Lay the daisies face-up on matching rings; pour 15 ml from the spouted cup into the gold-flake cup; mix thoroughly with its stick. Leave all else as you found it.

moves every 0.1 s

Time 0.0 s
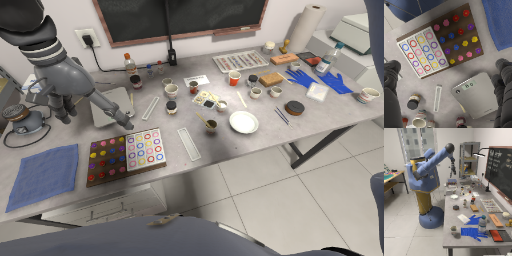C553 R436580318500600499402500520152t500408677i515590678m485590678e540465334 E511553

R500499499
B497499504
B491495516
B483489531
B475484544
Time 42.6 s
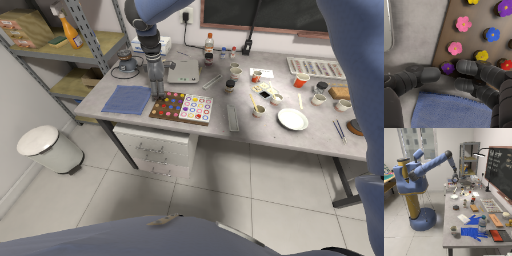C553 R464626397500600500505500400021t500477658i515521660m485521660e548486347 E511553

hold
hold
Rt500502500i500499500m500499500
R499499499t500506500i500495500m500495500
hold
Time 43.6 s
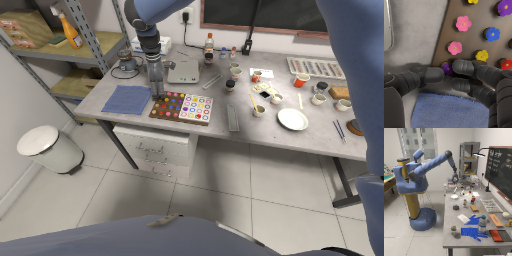C553 R464626397500600500505500400010t500483658i515515659m485515659e548486347 E511553

Rt500500501i500500501m500500501
Rt500501500i500499500m500499500
R500498499
R500496499t500500501i500500501m500501500
R499493499t500501500i500499500m500499500
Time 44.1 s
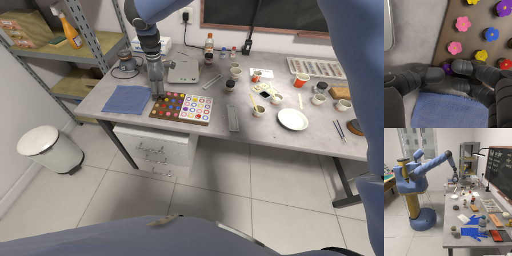C553 R464625397500600500505500400009t500483658i515515660m485515659e548485347 E511553

R503490498t500502500
R509488496t500500501m500501501
R521487493t500501499i500498499m500499500
R533488490t500502499i500498499e531488495
R541491487e538488494
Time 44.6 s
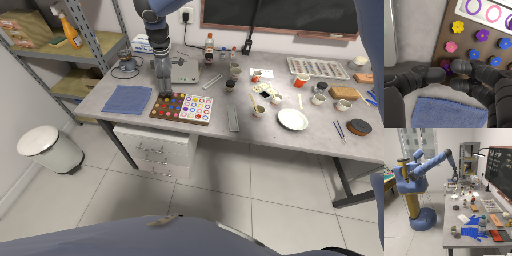C553 R475619394500600500505500400005t500486658i515513659m485514660e557480345 E511553

R545496486e541490493
R544500486e540494494
R538504488e534498496
R527507491e523502498
R515510495e511505501
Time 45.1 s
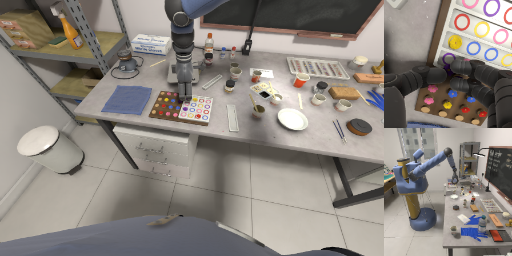C553 R495621388500600500505500400004t500486657i515513659m485514660e576476342 E511553

R505510498t500499500
R500507499
R499504499i500501500
R500501499
hold
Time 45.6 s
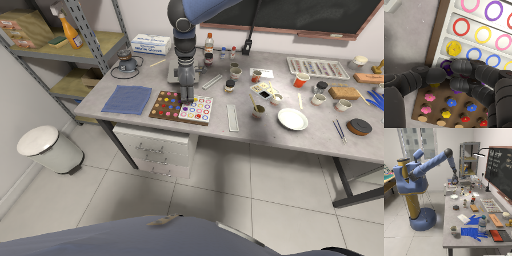C553 R496625387500600500505500400006t500485657i515513659m485514660e577478343 E511553

hold
Rt500501500i500499500
hold
R498499499
hold
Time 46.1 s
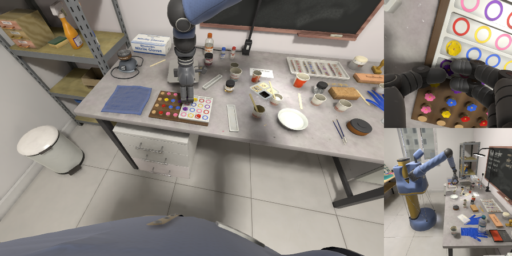C553 R496625387500600500505500400005t500486657i515513659m485514660e577478343 E511553

R498499500
hold
Rt500499501
Ri500501500
hold
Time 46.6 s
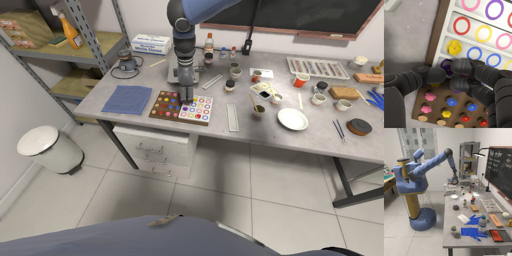C553 R496625387500600500505500400005t500486658i515513659m485514660e577478343 E511553

Rt500497500i500503500m500502500
Rt500494501i500506501m500505501
Rt500493501i500507501m500507501
Rt500494500
Rt500497500i500503500m500504500
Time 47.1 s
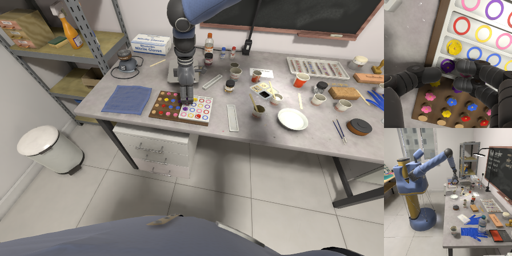C553 R496624387500600500505500400020t500478659i515520660m485520660e577478343 E511553

hold
hold
R499498499
R499496499
R498493499
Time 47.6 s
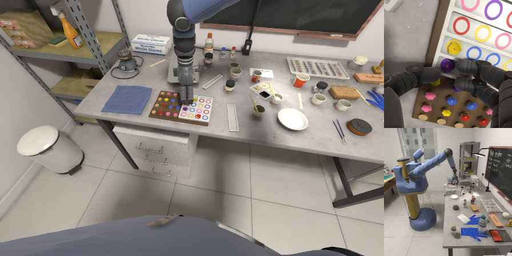C553 R496624387500600500505500400021t500477659i515521660m485522660e577478342 E511553

R495491496
R490490492
R482490486500499500500
R474491480500498500500
R467494475500498500500e479497501
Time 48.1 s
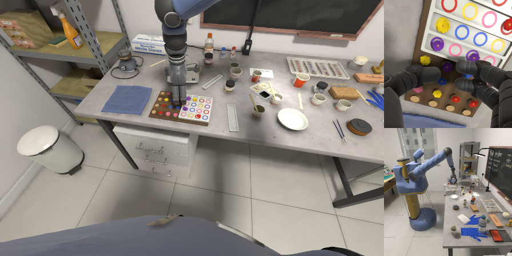C553 R487619380500600500507500400021t500477659i515521660m485522660e573475341 E511553

R463497472500498500500e475498502
R463500472500498500500e475502503
R466504474500498500500e475505504
R471506478499498500500e478507504
R476508482499498500500e482508505
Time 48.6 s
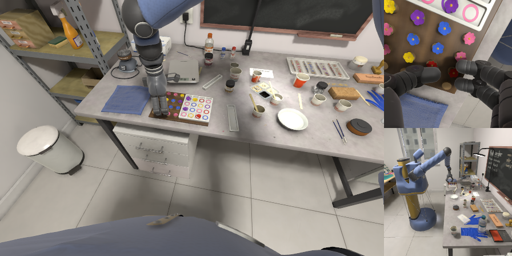C553 R469621367501600500511500401021t500477659i515521660m485522660e559475342 E511553

R484509488e488509505
R492509494e495508505
R497508497500500501500e499508505
R500506499
hold
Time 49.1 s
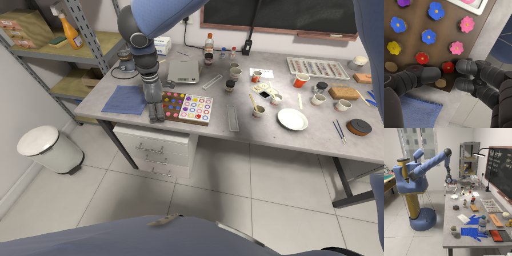C553 R466626365500600500511500401021t500477659i515521660m485522660e555479344 E511553

hold
hold
hold
hold
hold
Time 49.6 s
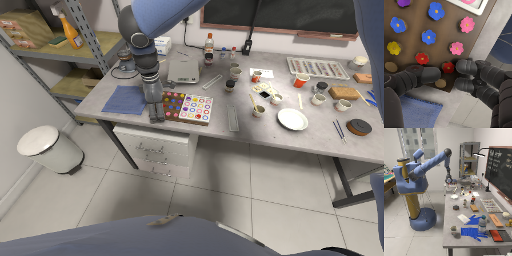C553 R466626365500600500511500401021t500477659i515521660m485522660e556479344 E511553

hold
hold
Rt500507500i500495500m500495500
R500500499
Ri500495500m500495500
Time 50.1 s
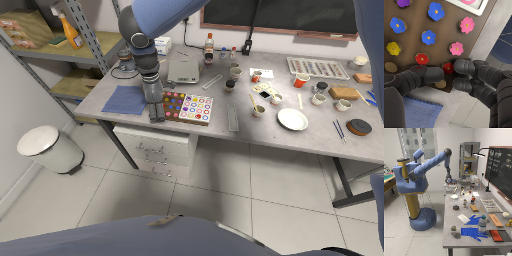C553 R466626365500600500511500401012t500483659i515517660m485518660e556479345 E511553

Rt500499500i500499500m500499500
Rt500501499i500498499m500499499
Rm500498499
hold
hold
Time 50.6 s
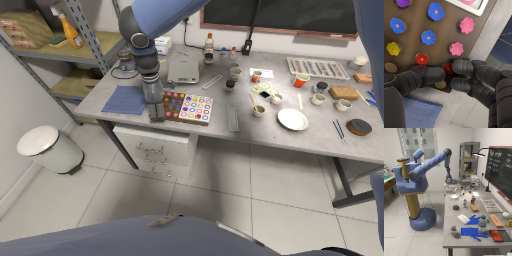C553 R466626365500600500511500401009t500484658i515515660m485515659e556479345 E511553

Ri500499500
Rt500501500m500499500
R499498499i500499500
R499496499i500499500
R500494500t500501499i500498500m500499500
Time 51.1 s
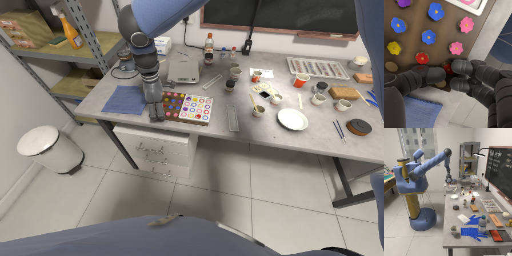C553 R466625365500600500511500401007t500485658i515514659m485514659e556479344 E511553

R504492500
R509491500500501500500t500501500
R518491500500502500500t500501500
R526491500500502500500
R532491500500503500500e528492494
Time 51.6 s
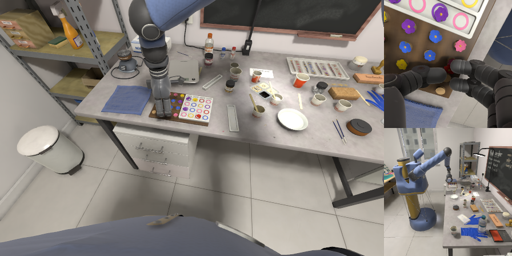C553 R475620365499600500509500400005t500486658i515513660m485514659e564476342 E511553

R538492501500504499500e532492492
R541494501500504499500e537495493
R543496501500504500500t500499500e539498493
R544498501500505500500t500499501i500501501m500500501e538498492
R542501501500505499500e535500492
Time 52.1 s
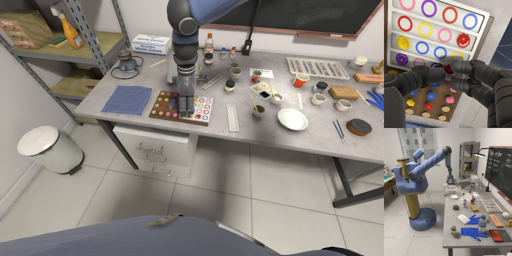C553 R499619366499600500500500400006t500485658i515513660m485514660e584472337 E511553

R539503501500504499500i500501500e532502493
R534504501500503499500e528504494
R528506501500503499500e522505496
R520507500e516505498
R511507500e509505501
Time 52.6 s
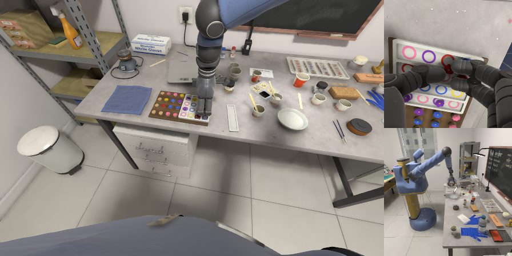C553 R515622366500600500495500400006t500485659i515514660m485514660e599473334 E511553

R505506500500501500500e504506503
R501505499
R499503499
hold
hold
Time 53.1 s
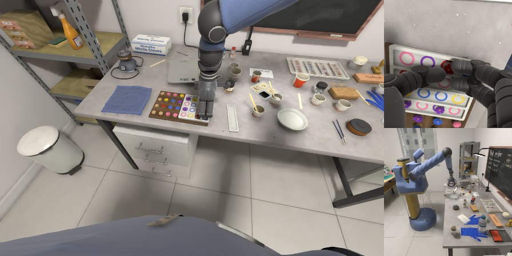C553 R516625366499600500494500400006t500485659i515514660m485514660e600475335 E511553

hold
hold
Rt500499500i500501500m500501500
Rt500495500i500504500m500504500
Rt500493500i500507500m500507500
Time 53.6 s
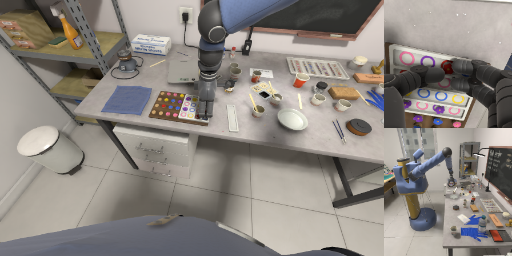C553 R516625366499600500494500400011t500482659i515516660m485516660e600475335 E511553

Rt500494500
Rm500504500
hold
hold
hold
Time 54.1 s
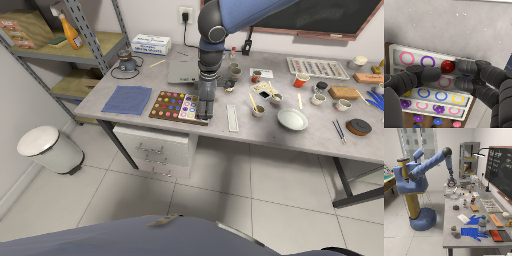C553 R516625366499600500494500400021t500478659i515521660m485521660e600475335 E511553

R499497499
R499495499
R496493500
R491491501500499499500
R481490503500498499500
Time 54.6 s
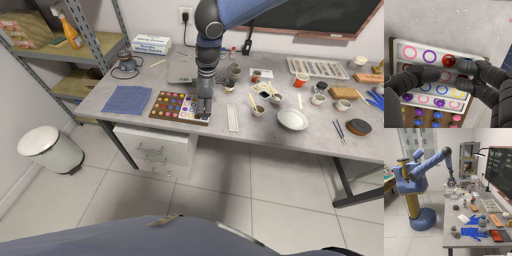C553 R514622367500600500495500400021t500478659i515521660m485521660e598474334 E511553

R471491504500498500500
R462493506500497500500e469500508
R456494507500496500500e461501510
R451496507500496500500e459504512
R450499508500496500500e458507512
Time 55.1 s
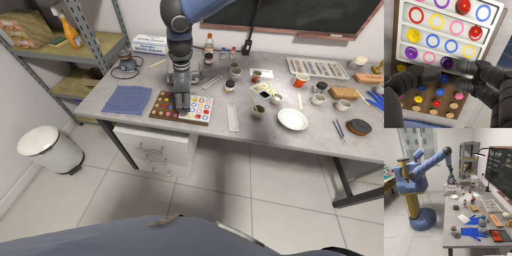C553 R490619371500600500502500400021t500478659i515521660m485521660e580473339 E511553

R452503508500496500500e459509511
R454504507501496501500e461511510
R461506506501497501500e467511508
R468508504500498500500
R480508502500498500500
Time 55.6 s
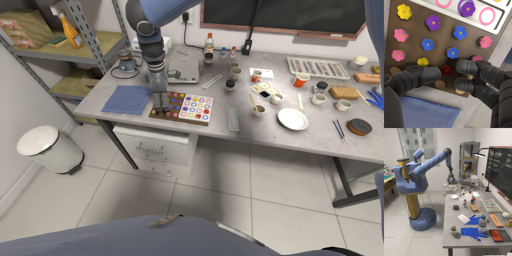C553 R469622375501600499508499400021t500478659i515521660m485521660e559477344 E511553

R489508501
R496507501501500501500
R499505499
R500502499
hold
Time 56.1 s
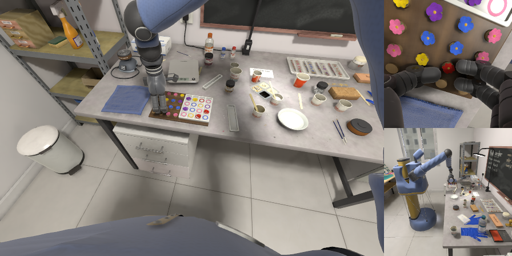C553 R468625375500600500508500400021t500478659i515521660m485521660e556480345 E511553

hold
hold
R500499498t500505500i500497500m500497500
Rt500507500i500495500m500495500
Rm500495500
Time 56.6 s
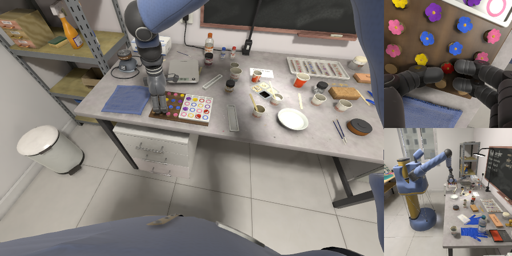C553 R468625375500600500508500400012t500483659i515518660m485518660e556480345 E511553

R499499499i500495500m500495500
Rt500500499i500499499m500499499
R499498499t500501499i500499499m500499499
R499496499i500499499m500499499
R500494500t500500501i500499501m500499501
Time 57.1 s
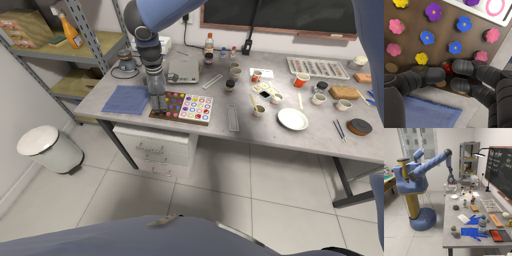C553 R468624375500600500508500400008t500485658i515515659m485515659e556480345 E511553

R504492500t500501500i500499500m500499500
R509490501i500499500m500499500
R518490504t500502499i500498499m500498499
R527490506e522492495
R535491507e527491494
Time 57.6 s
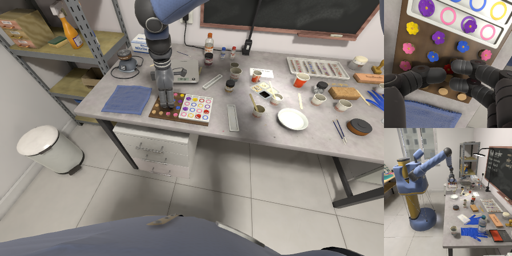C553 R478620377500600500508500400005t500486658i515514659m485513659e564476343 E511553

R539492507i500499500
R543495509
R544498509
R542500509e529498494
R538503508t500500501m500500501
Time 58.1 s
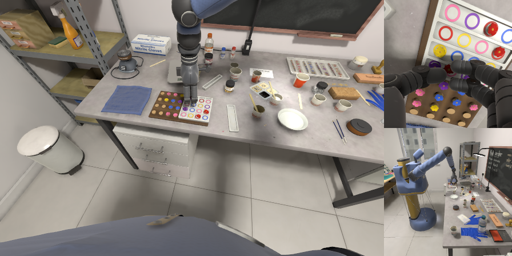C553 R499619382499600500508500400004t500486657i515513659m485513659e582474339 E511553

R532505506i500500501
R526507505t500499501m500501501
R515507504
R507507502
R501506500
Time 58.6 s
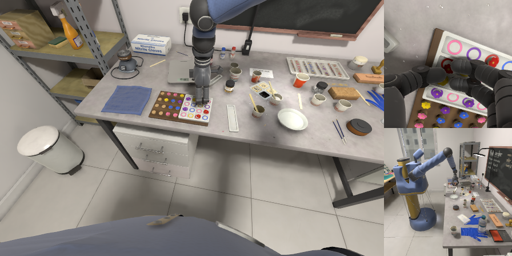C553 R512624384500600500508500400005t500486659i515513660m485513660e591476338 E511553

R499504499
R499502499
hold
hold
hold
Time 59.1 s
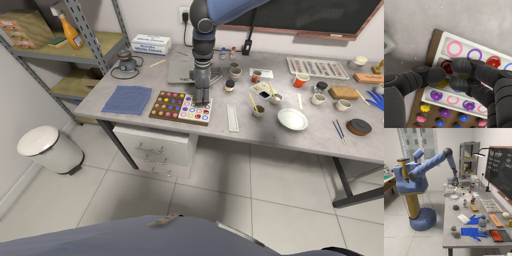C553 R512625384500600500508500400005t500485659i515513660m485513660e591477339 E511553

hold
Rt500499500i500501500m500501500
Rt500496500i500504500m500504500
Rt500493500i500507500m500507500
Rt500493500i500507500m500507500
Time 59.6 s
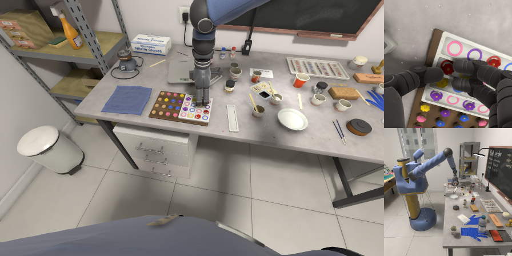C553 R512625384500600500508500400015t500480659i515518660m485518660e591477339 E511553

hold
hold
hold
hold
R499497499
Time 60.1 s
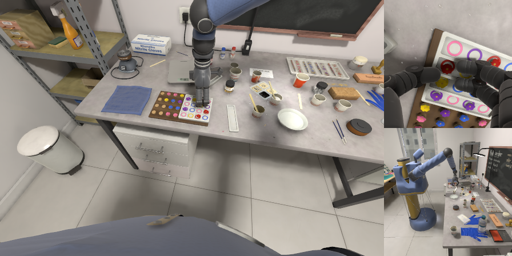C553 R512625384500600500508500400022t500477659i515521660m485521660e591477339 E511553

R499494499
R496492499
R491490499e491495499
R480490500
R469490500500499500500
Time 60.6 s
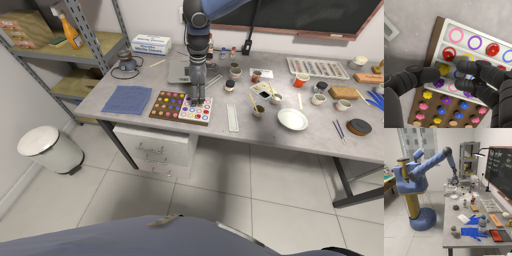C553 R505620384500600500508500400022t500477659i515521660m485521660e587474338 E511553

R460493500
R453495501500499500500e461504509
R450499500e457505509
R450501500501499500500
R455504500501498500500
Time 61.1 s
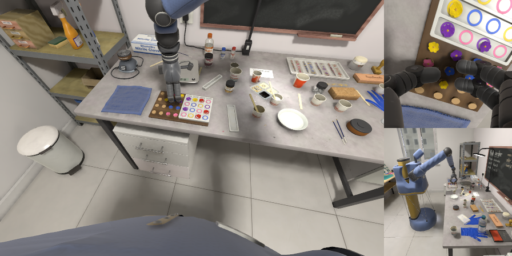C553 R482619385500600500510500401022t500477659i515521660m485521660e567476342 E511553

R463508500
R473509500
R485509500
R494508499
R498507499
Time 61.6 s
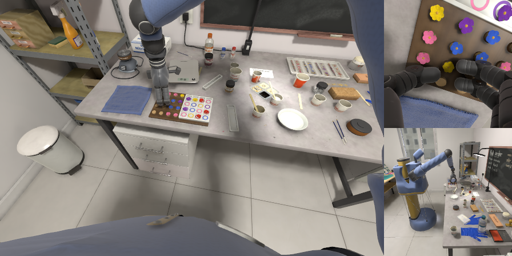C553 R470624385501600500511500401022t500477659i515521660m485521660e556481346 E511553

R500504499
hold
hold
hold
Rt500503500i500498500m500498500
